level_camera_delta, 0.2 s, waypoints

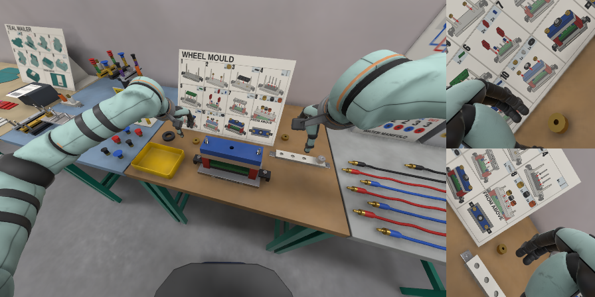R 206 272 266, 11 99 -1, 13 0 99, 65, tips 13 1 104, 20 78 106, 5 78 106. L -134 365 394, -1 100 -1, -38 -1 -93, 41, tips 13 -13 105, 20 -66 105, 6 -66 105. Base. Head 1 39. Camera 1303, 0 77 64, 100 0 0

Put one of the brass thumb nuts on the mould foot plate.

R550492494500495505501t500499500i500501500m500500500 L522524515502506500501t500500500i500499500 B500500500 E501500
